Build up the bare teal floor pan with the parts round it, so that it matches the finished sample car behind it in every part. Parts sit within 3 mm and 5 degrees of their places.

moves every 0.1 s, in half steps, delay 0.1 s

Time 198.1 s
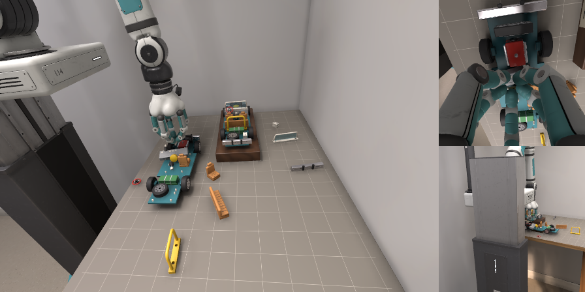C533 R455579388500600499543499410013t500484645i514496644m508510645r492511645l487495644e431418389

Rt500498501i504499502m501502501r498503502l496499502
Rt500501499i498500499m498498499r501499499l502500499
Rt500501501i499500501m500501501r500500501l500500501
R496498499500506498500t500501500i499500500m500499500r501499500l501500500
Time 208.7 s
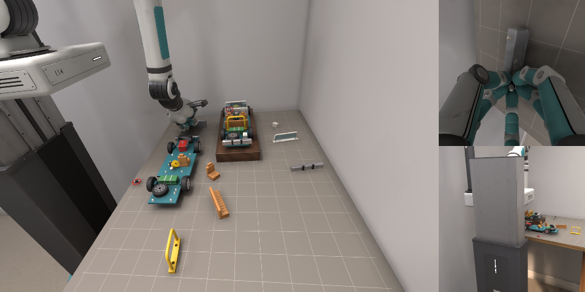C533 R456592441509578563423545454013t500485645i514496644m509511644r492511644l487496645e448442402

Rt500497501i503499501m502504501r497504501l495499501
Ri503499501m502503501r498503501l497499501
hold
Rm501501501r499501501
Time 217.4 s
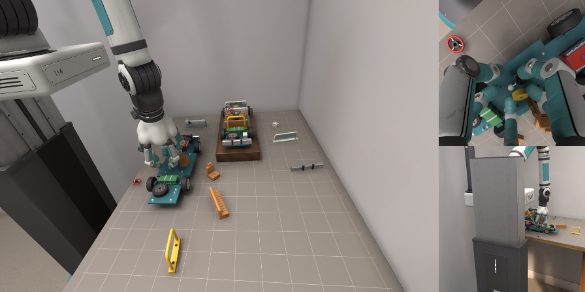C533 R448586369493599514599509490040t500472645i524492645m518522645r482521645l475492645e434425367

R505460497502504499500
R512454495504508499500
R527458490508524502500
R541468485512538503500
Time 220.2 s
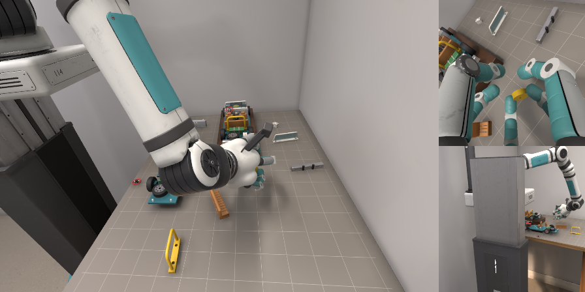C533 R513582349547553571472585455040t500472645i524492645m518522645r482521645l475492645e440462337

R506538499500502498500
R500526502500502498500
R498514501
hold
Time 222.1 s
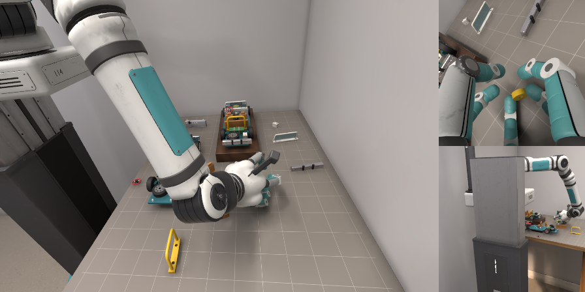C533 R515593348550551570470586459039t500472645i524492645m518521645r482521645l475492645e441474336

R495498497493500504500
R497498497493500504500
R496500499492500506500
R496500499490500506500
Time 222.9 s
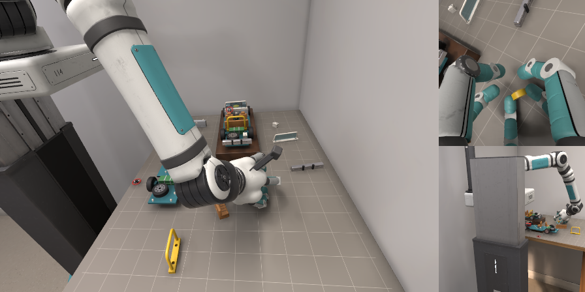C533 R514594347545563563464578449039t500472645i524492645m518521645r482521645l475492645e442468338

R498498500498500501500
hold
hold
hold
R498500501498500501500
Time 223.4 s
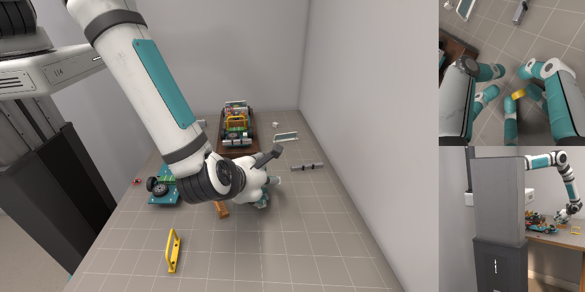C533 R514594346545564562463577447039t500472645i524492645m518521645r482521645l475492645e442467338

R498500500495500503500
R496500499495500505500
R496500499493500504500
R498500500490500506500
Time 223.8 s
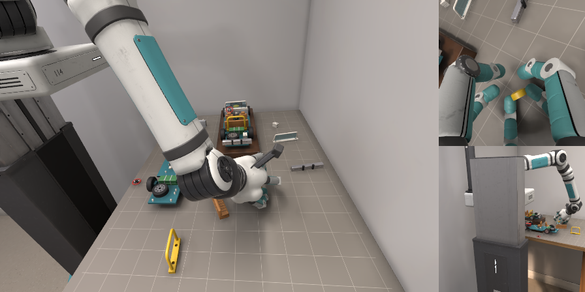C533 R514594346543567560461574446039t500472645i524492645m518520645r482520645l475492645e442466339

R498500500490500506500
R498500500492500506500
R498502501492500506500
Rt500499500i502500500m499502500r501502500l498500500
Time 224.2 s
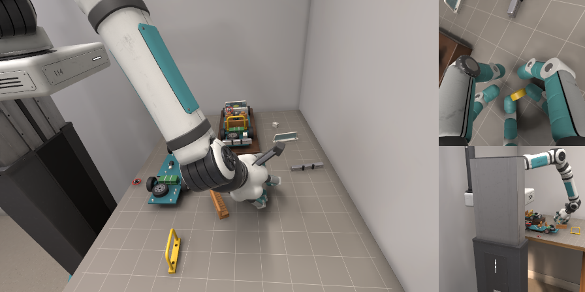C533 R514595346540573556458569441038t500472645i524492645m518520645r482520645l475492645e443463341

Rt500497501i505499501m501505501r500505501l495499501
Rt500495502i507498502m502507502r498507502l493498502
Rr498507502
R500498502t500495500i506498501m503510502r496510502l494498501
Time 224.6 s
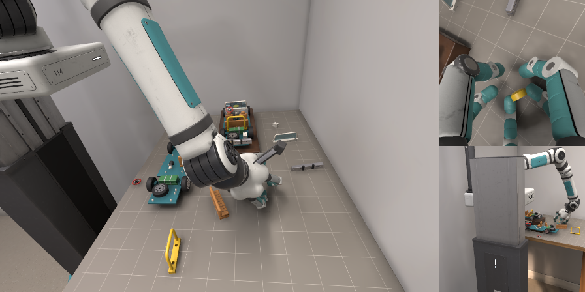C533 R514595346539574554457567439041t500469646i528491645m518521645r482521645l472491645e443463341

R500498502t500498500i502499501m503509503r497510503l498499501
R499498504t500496500i504498500m505512503r495513502l496498500
R499498504t500496500i504498500m507514502r494514502l496498500
Rm507514502r494515502
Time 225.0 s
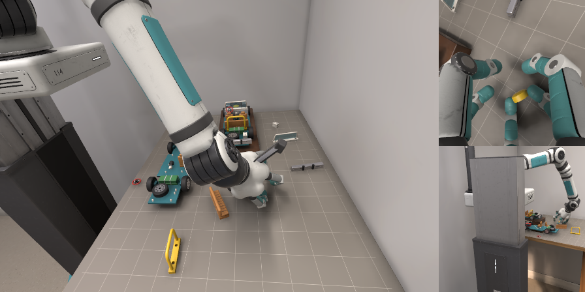C533 R514594346539574554457567439049t500465647i533489647m519525646r481525646l467489647e443462342

R498502501m507513502r494513502
R496498501i501500500m507512502r494513502l499500500
R496492501
R496484499m505510502
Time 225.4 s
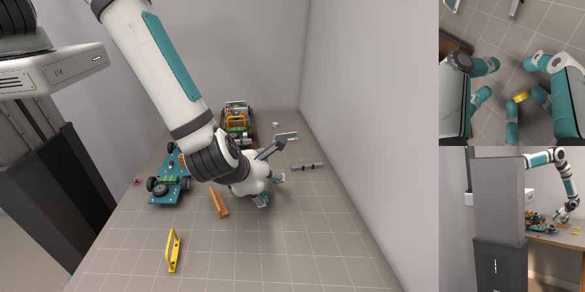C533 R514593347539574554457567439061t500462646i536488647m523531646r478531646l464488647e443461342

R498476500
R498470500m500501501r499501501
R498470501m497493499r503493499
R500478502m496491499r504491499
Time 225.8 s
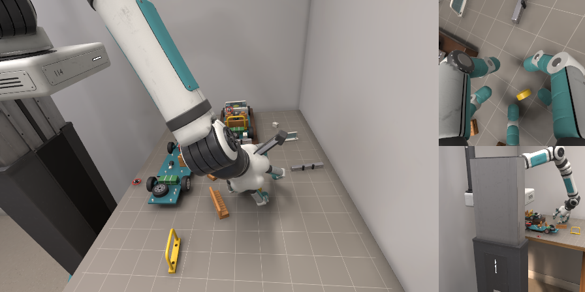C533 R514589346539574554457567439074t500462646i536488647m527540648r473541648l463488647e442457343

hold
hold
hold
R497498497496496507500
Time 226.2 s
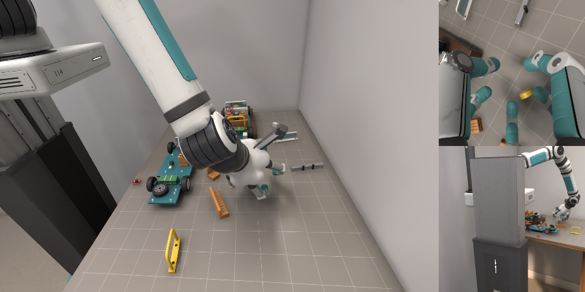C533 R514586346539574554457567439063t500462646i536488647m524532647r477532647l463488647e442455343

R496498493492492515500r500499500
R496498493487490521500
R494498492481490528500
R494498490471488534500
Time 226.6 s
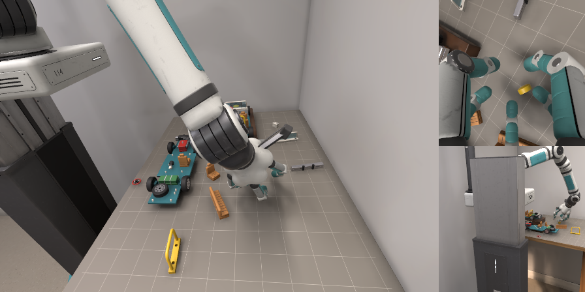C533 R513587345529581552454559434062t500462646i536488647m523532647r477531647l463488647e443455345

R494500490463488536500
R494500492453492532500
R492502492448494527500
R491502494451496517500
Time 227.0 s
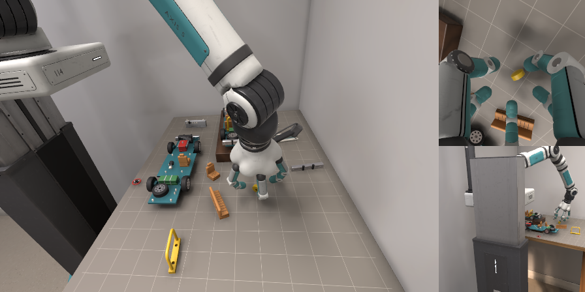C533 R511588342503596529448527419062t500462646i536488647m523532647r477531647l463488647e446453353

R493504494457496506500
R493510494467496500500
R493516496478498499500
R494522499
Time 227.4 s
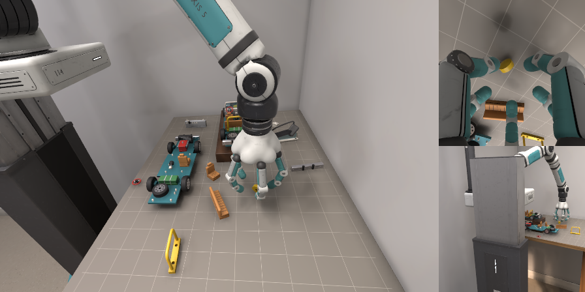C533 R510589340496600499449497414062t500462646i536488647m523532647r477531647l463488647e449450362

R496528499
R495520495
R492506490
R489500487
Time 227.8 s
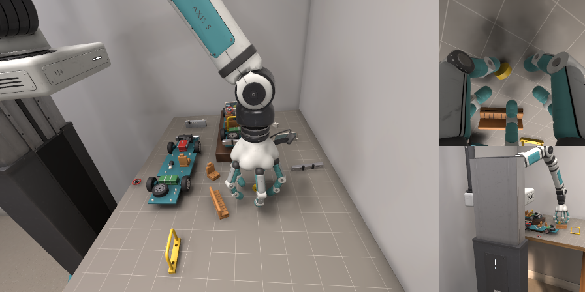C533 R509594339496600494450493414062t500462646i536488647m523532647r477531647l463488647e450453362

R489498485
R489498485
R489496485
R494486492
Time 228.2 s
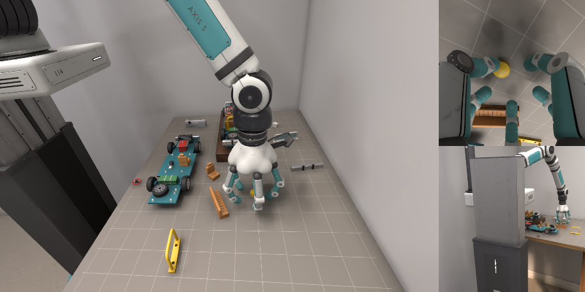C533 R508595336496600494450493414062t500462646i536488647m523532647r477531647l463488647e449453361

R498476500
R500480502
hold
hold
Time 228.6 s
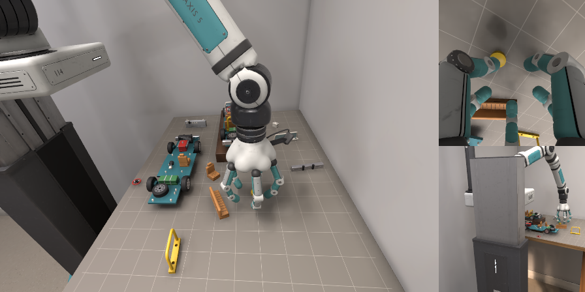C533 R507591335497600494450493414062t500462646i536488647m523532647r477531647l463488647e448450360

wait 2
R502500507500502498500
R505500514502504499500t500501500i498501500m498498500r501499500l502500500
R508502518505508497500t500505500i495502500m496495500r503496500l505502500
R511504523505512495500t500508500i492503500m494493500r505493500l508503500
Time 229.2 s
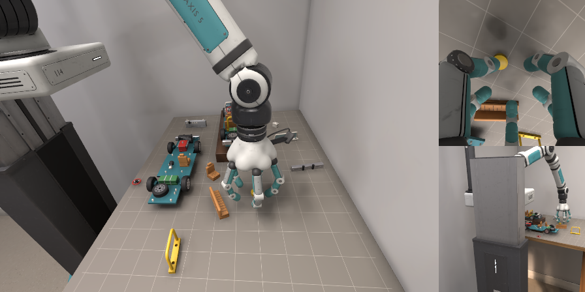C533 R508592336497600495448494415061t500462646i536488647m523531647r477531647l464488647e449450361

R511506523505512495500t500510500i490503500m494491500r507491500l510503500
R509510521505510497500t500505500i495501500m496495500r503496500l505501500
R505512512t500505500i495501500m496495499r503496500l505502500
R501510504502500499500t500501500i497501499m498497499r502498499l503501499
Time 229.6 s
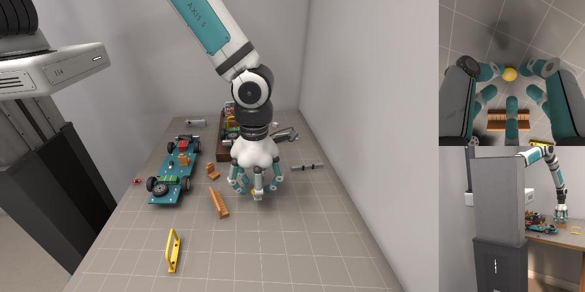C533 R510593341499600499441499419041t500471646i527491647m517523647r483523647l472491647e450452362

R498506500t500504499i494502498m496495498r504495498l506502498
R498502500t500502500i498501500m499499500r502498500l502501500
Rt500502499i497501499m499498499r501498499l502501499
Rt500503499i496501499m498497499r502497499l503501499
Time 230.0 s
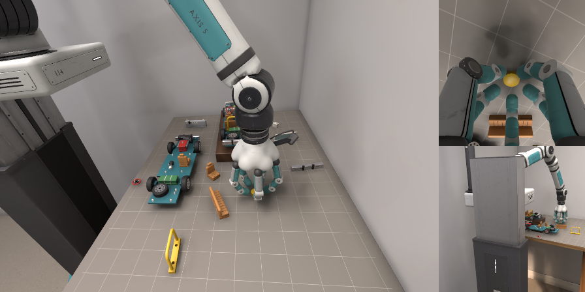C533 R511595342500600500441500419033t500475646i523492646m514519646r486520646l477492646e450453362

Rt500499500i500500501m501500500r500499500l500500501
R498504501t500502500i497501499m498497499r502497499l503501499
R498510501500502500500t500502500l503501499
R498512500t500500501i502499501m501502501r499502501l498499501
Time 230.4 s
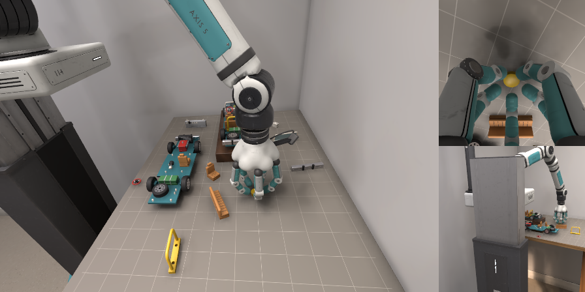C533 R511596342500600500441500419030t500475646i522493646m513518645r487518645l478493646e450453362

R498510500t500498501
R498506500
hold
hold
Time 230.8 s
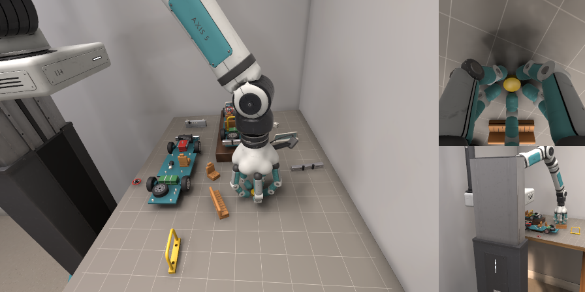C533 R511598342500600500440500420032t500476646i522493646m514519646r486520646l477493646e451455362

Rt500503500i498501500m499498500r501498500l502501500
Rt500504500i496502500m498497500r502497500l504501500
Rt500504500
Rt500504500i496501500m498497500r502497500l504501500
Rt500504500i497501500m498497500r502497500l504501500
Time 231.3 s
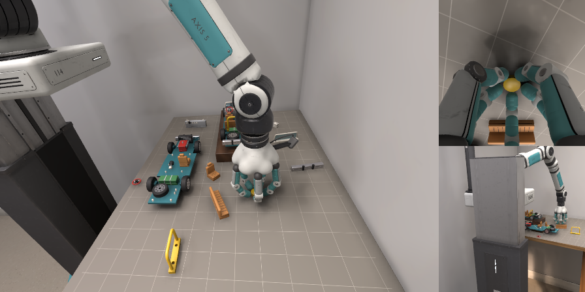C533 R511598342500600500440500420026t500480646i519494646m512517646r488517646l480494646e451455362

Rm498497500r502497500
Rt500502499i496501498m498497498r502497498l504501498
Rt500502498i495501497m498497497r502496497l504502497
hold
Ri496501498m498498499r502498499
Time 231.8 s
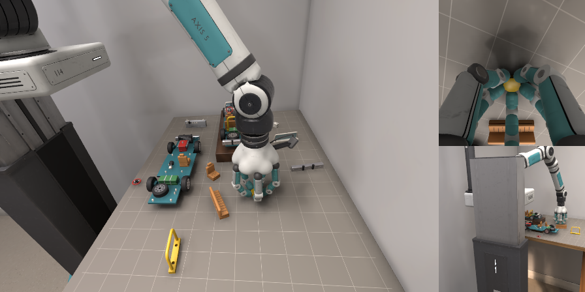C533 R511598342500600500440500420021t500482646i517495646m511515646r489515646l482494646e451455362

Rl504501498
hold
R498498500
R498496500
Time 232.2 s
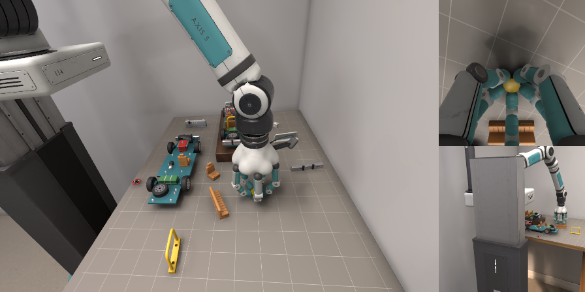C533 R511598342500600500440500420021t500482645i517494646m511515646r489515646l482494646e451455362

R498490500
R498484500r502497498
R498480500
R498476500
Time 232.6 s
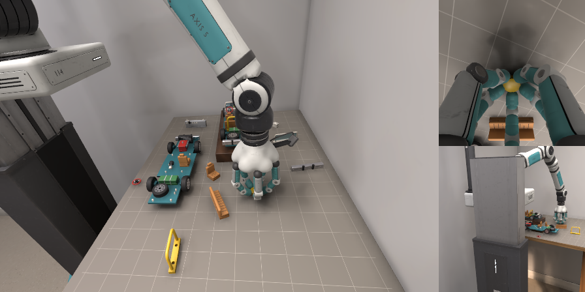C533 R511596342500600500440500420021t500482645i517494646m511515646r489515646l482494646e450454362

R498478501r501497499
Rl503500499
hold
Rm498497498
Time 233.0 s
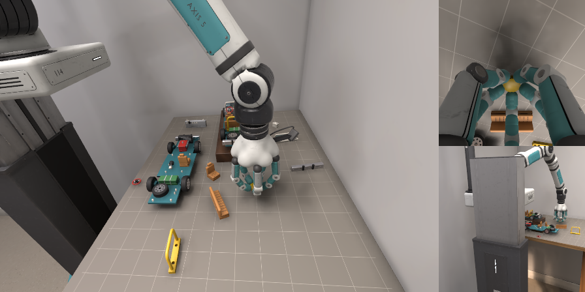C533 R511593342500600500440500420021t500482645i517494646m511515646r489515646l482494646e449451362

Rr502497498l504501498
R498490500
R498480500m499498499
R489472510
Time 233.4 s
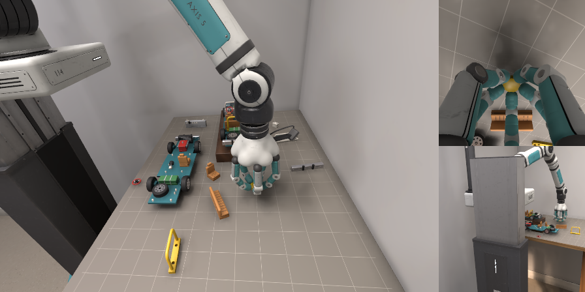C533 R511592342500600500440500420020t500482646i517494646m511515645r489515646l482494646e449451362

R471472526
R455476543500504500500
R442480554500506500500
R434482562500508500500
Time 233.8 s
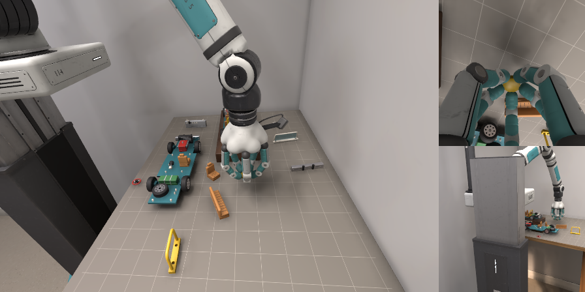C533 R504587349500600500439500421020t500482646i517494646m511515645r489515645l482494646e446443365

R431484566500508500500
R429488565500508500500
R429490565500508500500
R431490566
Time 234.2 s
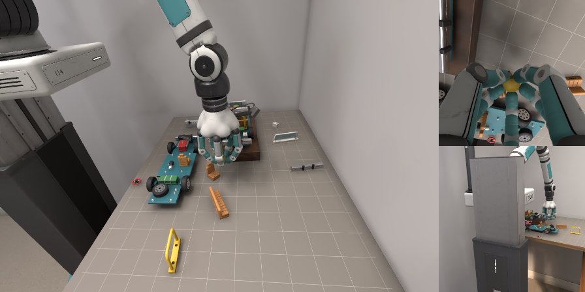C533 R489584363501600499434500425020t500482646i517494646m511515645r489515645l482494646e442432372

R431492564501504502500
R429492563501504502500
R431492564500504500500
R433494564
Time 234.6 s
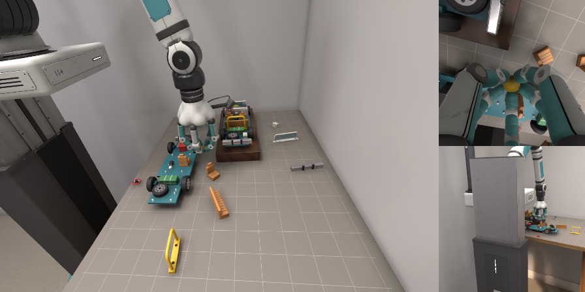C533 R474582377500600499432500427020t500482646i517494646m511515645r489515645l482494646e438425380

R434494560
R440494554502498500500
R451496544502496500500
R464502530
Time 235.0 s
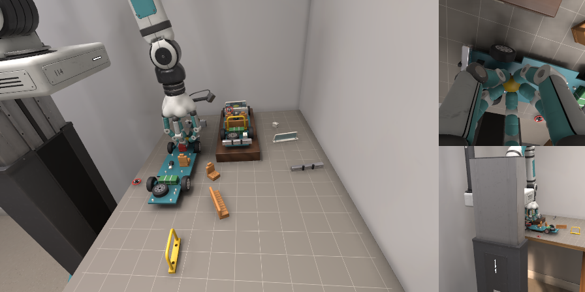C533 R461581390500600499432500426020t500482646i517494646m511515645r489515645l482494646e434421389

R479510518502498500500
R490510508500498500500
R496506501500498500500
hold
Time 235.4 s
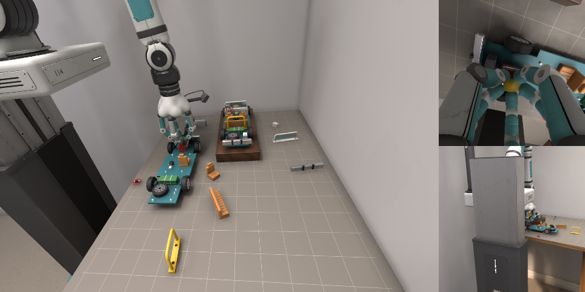C533 R457583394500600499434500425020t500482646i517494646m511515645r489515645l482494646e434421392

hold
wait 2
R499498498
R499498496
hold
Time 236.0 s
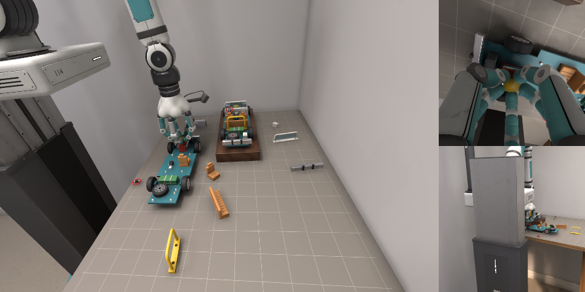C533 R457583394500600500434500425020t500482646i517494646m511515645r489515645l482494646e434421392

hold
hold
R496500499
R496502499
R499506498
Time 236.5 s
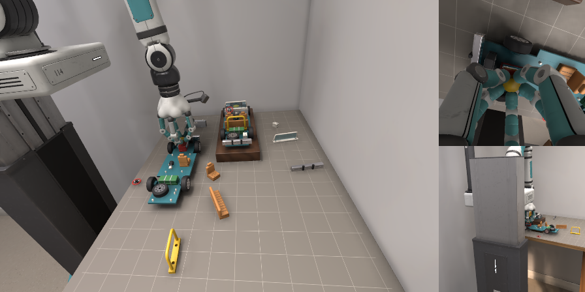C533 R457583393500600500434500425020t500482646i517494646m511515645r489515645l482494646e434421392

R499508498
R499508498
R498506500
R498504500
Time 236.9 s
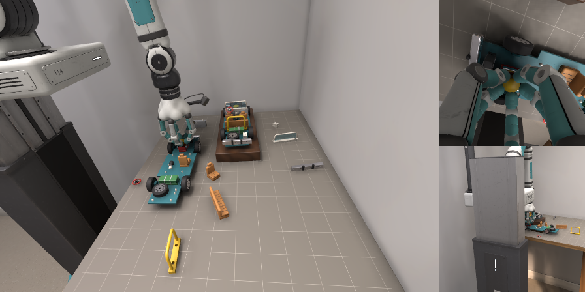C533 R457585393500600500434500425020t500482646i517494646m511515645r489515645l482494646e436423392

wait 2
Rt500501500i497500499r501498499l503501499
Ri499500500m500499500r500499500l501501500
Rt500499500i501500500m500501500r500501500l499500500
Rm500501500
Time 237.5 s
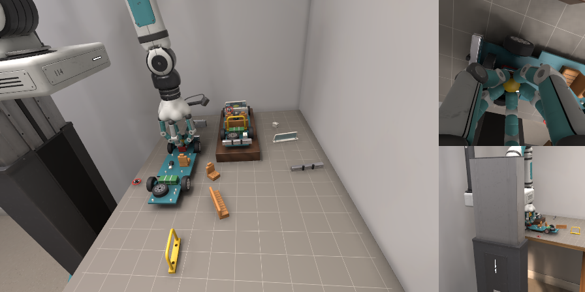C533 R457586393500600500434500425021t500482646i517494646m511515646r489515646l482494646e436423392

Rt500499500m501501500r499501500l499499500
Rt500499500i501500500m501501500r499501500l499499500
Rt500498500i502499500m501502500r499501500l498499500
Rt500497500m501501500l498499500
R499498498t500498500
R499496498
R499492498i501500500
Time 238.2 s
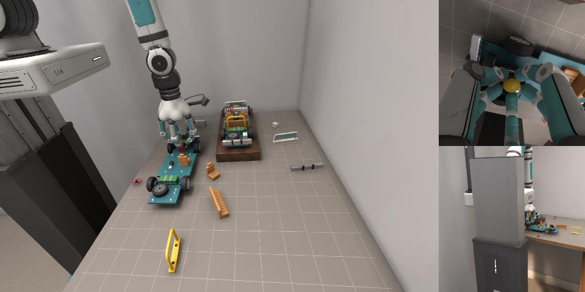C533 R457586393500600500434500425026t500478646i520493646m512517646r487517646l480493646e436423392

R499482498t500499500i502500500m501501500r499501500l499500500
R497474495500498502500t500499501m501502501l499500501
R495476488501492502500t500499501r499502501
R492484482505484505500t500499501i501499501l499500501
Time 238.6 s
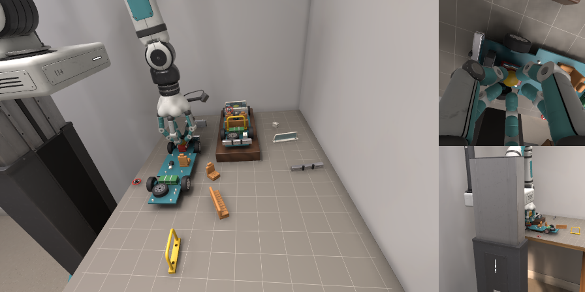C533 R457582393500600500435499424028t500477646i521493646m513518646r487518646l479493646e434421392

R493490476507478506500
R494492474509474506500
R492494473509472504500
R492496471512472503500t500502500i498501500m499499500r501499500l502501500
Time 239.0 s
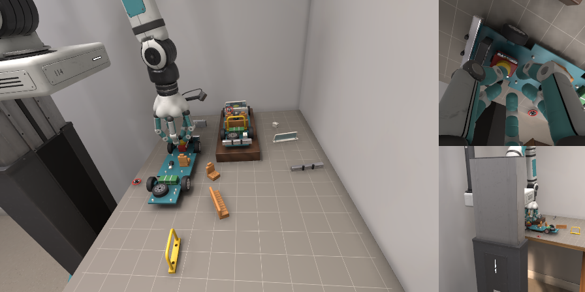C533 R456580388495600505449502414030t500477647i522492647m513518647r486519647l478493647e432419387

R490496473512472501500t500503499i495502498m497497498r503496498l505502498
R490498473515474499500t500502500i498501500m499499500r501499500l502501500
R492498473515474497500r500499500
R492500473514474495500
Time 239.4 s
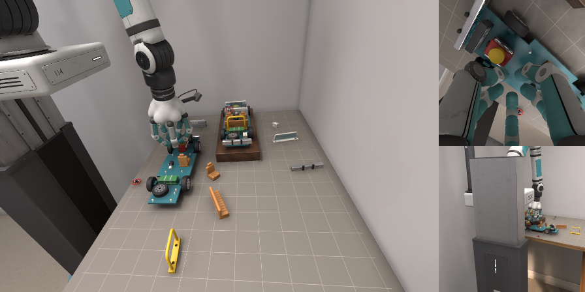C533 R454579383493599514467511406025t500479646i519494646m512517646r488517646l481494646e432419380

R490500473514474493500l499500500
R490500473514476491500
R492502473513476489500
R490504475511478488500
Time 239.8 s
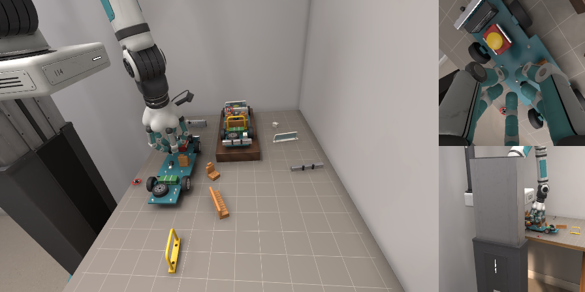C533 R453579377495597523486522404026t500479647i520493647m512518647r487517646l480494647e431420371

R491506477509480488500
R493508480507484489500
R493518486
R496524493502496499500
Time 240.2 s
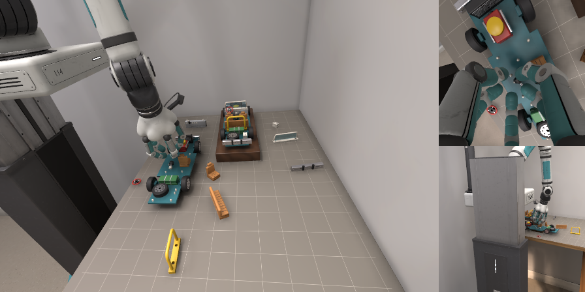C533 R451581373500596529500529404026t500479647i520493647m512518647r487517646l480494647e430422364

R497518497
hold
hold
R498498500
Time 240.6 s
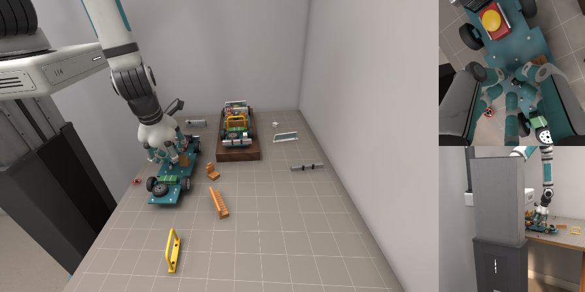C533 R451585372499596529502529404026t500479647i520493647m512518647r487517646l480494647e432425362

R498500500
R498508500500498500500
R498514500500494500500
R498518500
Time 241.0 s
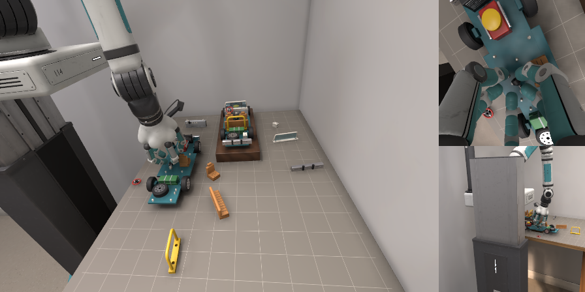C533 R451586372499596529503529404026t500479647i520493647m512518647r487517646l480494647e433426362

R498518500
R498514500
R498508500t500502500i498501500m499498500r501499500l502500500
R498504500t500502499i497501498m499497499r502498499l503501499
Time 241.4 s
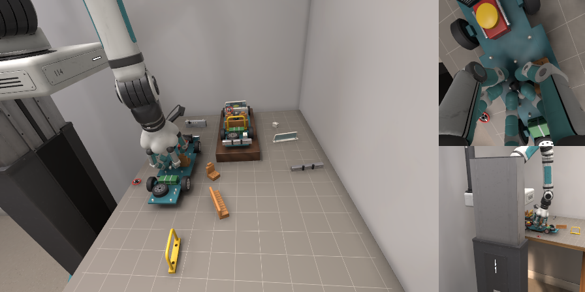C533 R451589372499596529504529404026t500479647i520493647m512518647r487517646l480494647e435429361

R499502498t500504498i494502497m497496498r503496498l505501498
R499500496m497497498l504501498
hold
Rt500501500
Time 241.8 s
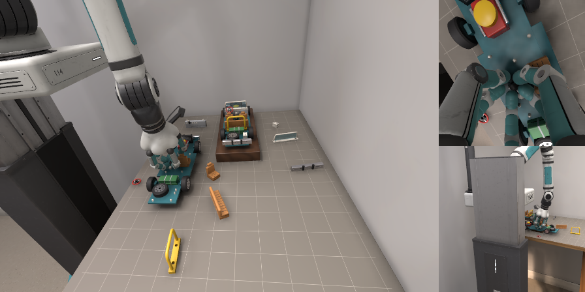C533 R451590372499596529504529404018t500483645i515495644m510514645r490514645l484495645e436430360

Rt500498502i503499502m502502502r499502502l498499502
R498500500t500501502i500500503m500499502r501500502l501500502
Rt500503501r501499502l501501502
Rt500501500i501500500m500499500r500500501l500501500
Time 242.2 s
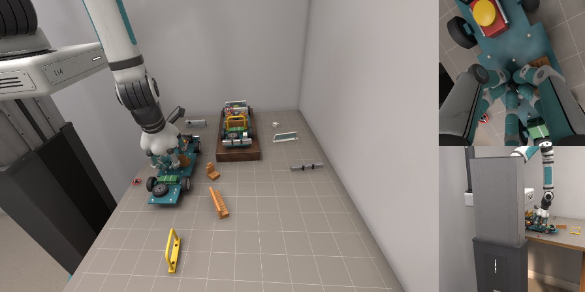C533 R451590372499596529504529404018t500483647i516495647m510513646r490514646l484494647e436430360

Rt500504498i495502497m497496498r503496498l505502497
Rt500504498i495502497l505502497
hold
R498498500
